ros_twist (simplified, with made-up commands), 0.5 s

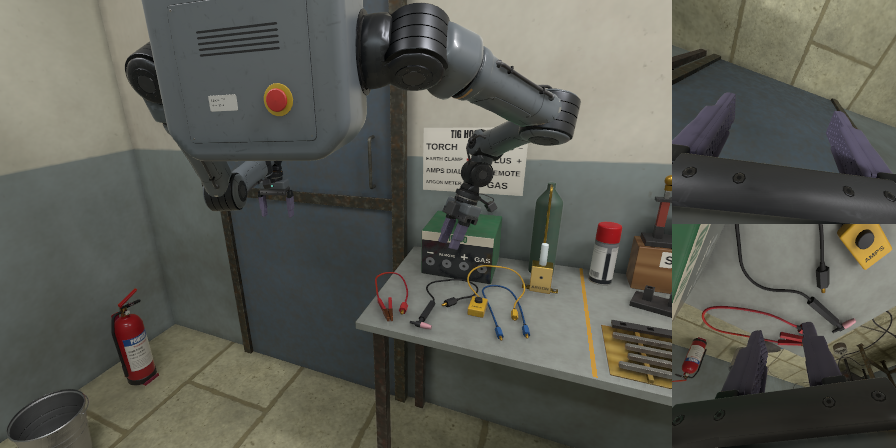R 434 -302 921, -19 32 -93, -77 -63 -6, 38. L 567 298 943, 0 0 -100, 0 100 0, 94. Base. Camera -659 -318 1379, 89 29 -34, 29 -96 -6

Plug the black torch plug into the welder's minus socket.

right_twist: {linear: {x: -0.077, y: -0.070, z: -0.084}, angular: {x: -0.02, y: 0.13, z: 0.27}}
right_gripper: {position: 0.035}
left_twist: {linear: {x: 0.000, y: 0.000, z: 0.000}, angular: {x: 0.00, y: 0.00, z: 0.00}}
left_gripper: {position: 0.094}
cmd_vel: {linear: {x: 0.000, y: 0.000}, angular: {z: 0.000}}
